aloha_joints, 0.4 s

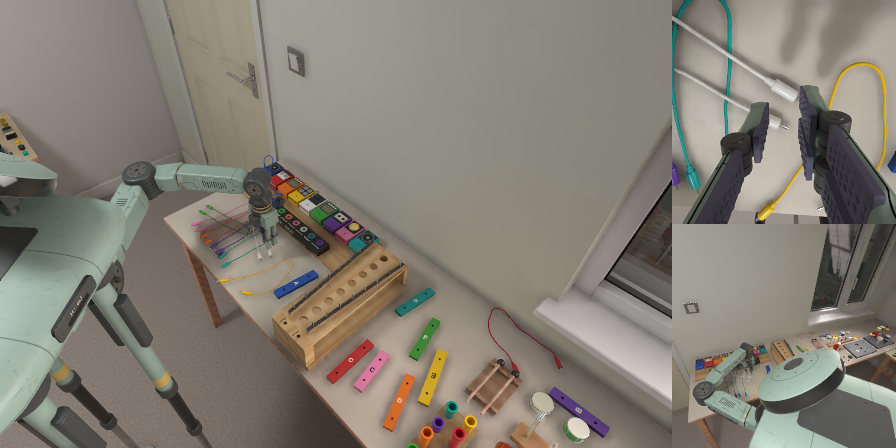R joints -7 94 86 105 85 93 -59, 573 -351 75, 0 0 -100, -62 -78 0, 22. Torso joints 573. Base. Camera -392 -653 1108, 71 5 -70, 7 -100 -1
[-0.123, 1.640, 1.498, 1.824, 1.486, 1.627, -1.031, 0.19, 0.573, 0.000, 0.000, 0.000]

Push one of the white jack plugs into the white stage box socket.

[-0.124, 1.652, 1.507, 1.823, 1.474, 1.614, -1.632, 0.19, 0.572, 0.000, 0.000, 0.000]
